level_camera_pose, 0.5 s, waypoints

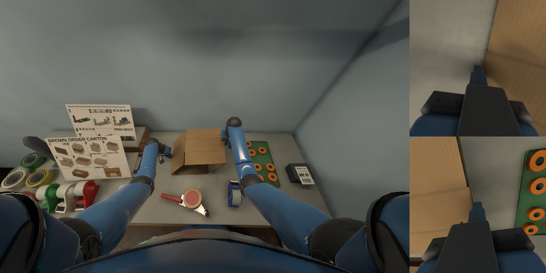R 140 743 524, -6 99 15, 100 5 6, 0. L -255 884 503, 26 95 16, 96 -27 3, 0. Base. Head 0 52. Camera 903, 0 79 61, 100 0 0
R535686381494599515600505506000 L436721376526595516596473503000 B500500500 E500500

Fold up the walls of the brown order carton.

R546693381468582547594520529000 L432709368541574553591467476000
